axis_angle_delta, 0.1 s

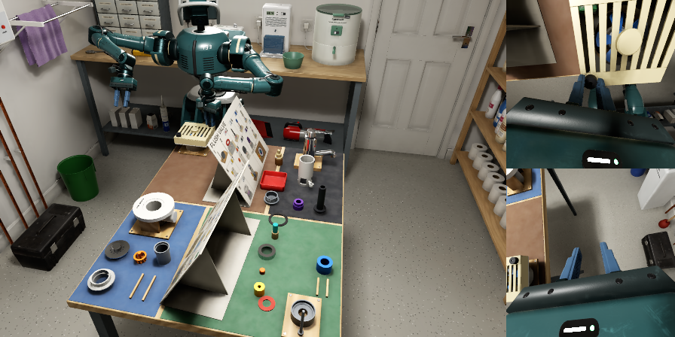R 488 -242 205, 65 4 -76, 7 -100 0, 35. L 396 151 109, -3 0 -100, -28 -96 1, 22. Base. Camera 1856 712 957, -79 -19 -58, -23 97 0

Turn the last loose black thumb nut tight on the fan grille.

right position: 0.0 0.0 0.0
left position: 0.0 0.1 0.0; rotation: -0.05 -0.01 -1.00 28.3; gripper: 1.6
base: 0.0 0.0 0.0
